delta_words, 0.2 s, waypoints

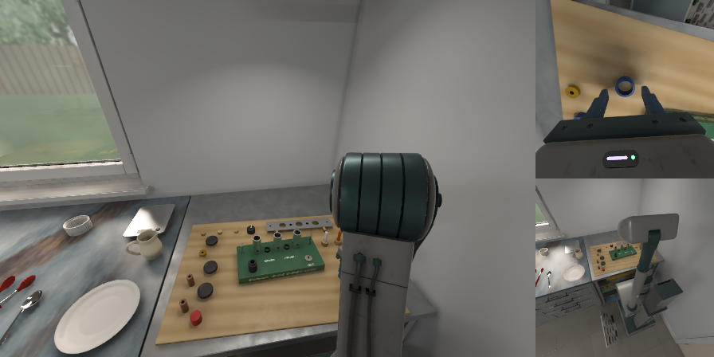R 269 583 428, 0 100 1, -91 0 -41, 60. Base. Camera 1539, 0 48 88, 100 0 0

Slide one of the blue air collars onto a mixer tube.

R left 1 down 17
